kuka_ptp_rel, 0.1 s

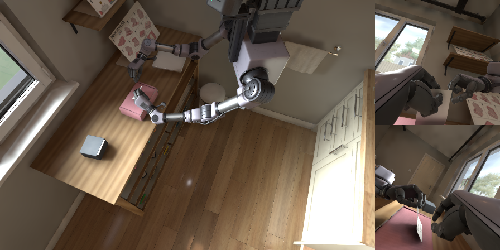R joints 31 17 75 80 -70 -56, 643 -202 155, 24 56 -79, 52 62 59, 0, tips 16 39 123, 21 56 123, 5 43 73, -11 40 65, -27 37 59. L joints 29 -13 53 108 -50 -74, 620 -121 148, 24 -95 -20, -66 -1 -75, 0, tips 17 -45 119, 21 -56 123, 5 -55 122, -12 -41 58, -27 -38 54. Torso joints 659. Base. Camera 399 761 1286, -4 -47 -88, -99 12 -2

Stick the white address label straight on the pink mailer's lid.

R: PTP_REL {A1 0.08, A2 -0.02, A3 -0.11, A4 -0.02, A5 -0.01, A6 -0.04}
R: GRIP(2.4)
R: SET_thumb({thumb_x -1.1, thumb_y -9.5, thumb_z 3.2})
R: SET_index({index_x 0.6, index_y 8.2, index_z 3.2})
R: SET_middle({middle_x 0.0, middle_y 0.0, middle_z 1.3})
R: SET_ring({ring_x 0.0, ring_y -0.1, ring_z 2.0})
R: SET_little({little_x 0.0, little_y -0.5, little_z 2.0})
L: PTP_REL {A1 0.03, A2 0.00, A3 -0.05, A4 0.02, A5 0.00, A6 -0.02}
L: SET_thumb({thumb_x -0.2, thumb_y 3.3, thumb_z 1.4})
L: SET_index({index_x 0.4, index_y -2.3, index_z 1.1})
L: SET_middle({middle_x 0.0, middle_y -1.8, middle_z 1.0})
L: SET_ring({ring_x -0.1, ring_y -0.6, ring_z -1.0})
L: SET_little({little_x -0.1, little_y -0.6, little_z -1.2})
